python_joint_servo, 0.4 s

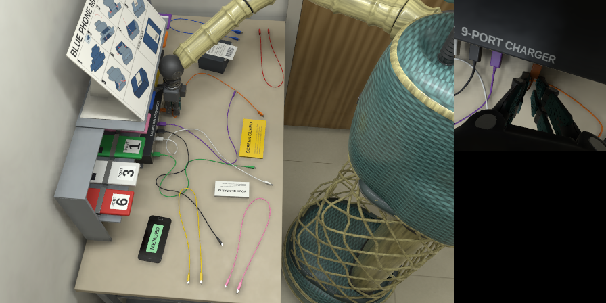R joints 89 4 62 71 96 60 -143, 818 166 38, 6 4 -100, 50 -87 0, 15. Torso joints 802. Base. Camera 59 898 1396, 30 -43 -85, -82 -57 0
arm.servo_j([1.557, 0.062, 1.089, 1.237, 1.679, 1.051, -2.501])
arm.gripper.move(0.015)
torso.move(0.802)
base.move(0.000, 0.000, 0.000)

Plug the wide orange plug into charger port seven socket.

arm.servo_j([1.559, 0.059, 1.088, 1.234, 1.665, 1.034, -2.498])
arm.gripper.move(0.008)
